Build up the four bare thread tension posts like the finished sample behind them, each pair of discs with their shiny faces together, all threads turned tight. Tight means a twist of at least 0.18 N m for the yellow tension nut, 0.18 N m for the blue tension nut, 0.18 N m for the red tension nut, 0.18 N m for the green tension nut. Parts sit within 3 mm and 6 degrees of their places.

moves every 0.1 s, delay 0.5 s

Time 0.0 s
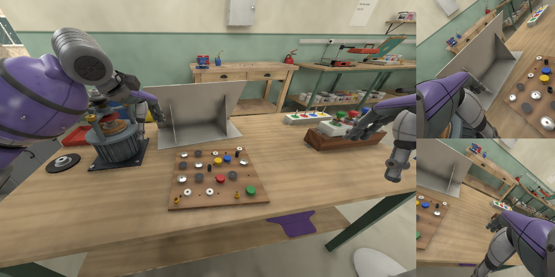C535 R574543299500600500525500597096t515488623i521606624m504606625r487607622e616528227 L454553342500600500475500403096t515512623i521394624m504394625r488393622e393545286 E514535

hold
E492503
E471510
E440521
E407533
E379543
E360549
E350552
E352552
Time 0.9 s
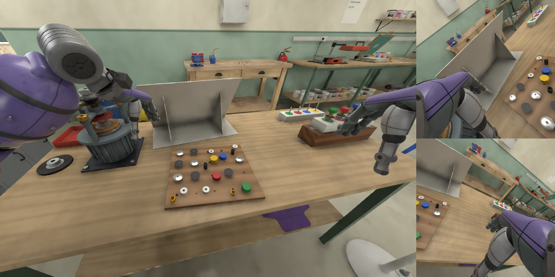C536 R570542304500600500519500598096t515488623i521606624m504606625r487607622e616527235 L447553339500600500481500402096t515512623i521394624m504394625r488393622e390545279 E510536

E364548
E387540
E419528
hold
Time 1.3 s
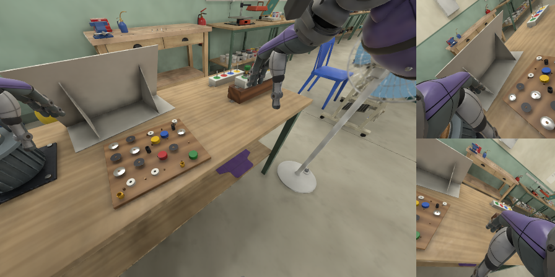C547 R522538333500600500468500595096t515488623i521606624m504606625r487607622e596523294 L398549303500600500532500405096t515512623i521394624m504394625r488393622e378541223 E481546

hold
hold
hold
hold
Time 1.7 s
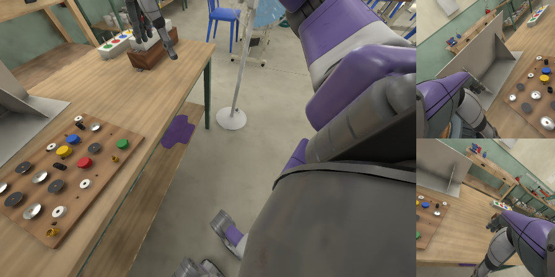C558 R463534334500600500422500563096t515488623i521606624m504606625r487607622e546519341 L373545242500600500577500437096t515512623i521394624m504394625r488393622e399537164 E449558

hold
hold
R500499500 L500499500
R500496500e498499500 L500496500e500499502
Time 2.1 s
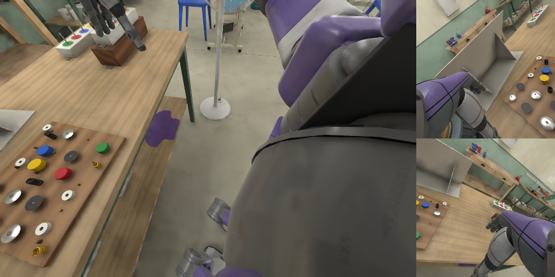C560 R451533330500600500416500554096t515488623i521606624m504606625r487607622e533519347 L373544229500600500584500446096t515512623i521394624m504394625r488393622e407536154 E442560

R500490500e497496499 L500490500e500495503
R501484500e497491499 L500484500e501490504
R501479500e498487498 L501479500e501486504
R500475500e496483498 L501475500e501483505
R500473499e495481498 L500473500e500481506
R500477500e498482498 L500477500500500500500e501482504
R500477500e499481498 L500476500e501481503
